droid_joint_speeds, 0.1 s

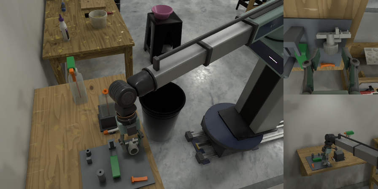R joints -18 86 210 207 14 -85 -78, 868 324 857, -6 24 -97, -100 -8 4, 51. Torso joints 654. Camera 954 719 1543, -20 -67 -72, -96 28 1

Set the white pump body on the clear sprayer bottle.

[-0.01, -0.06, 0.007, 0.007, 0.02, 0.03, 0.00, 0.47, 0.000]
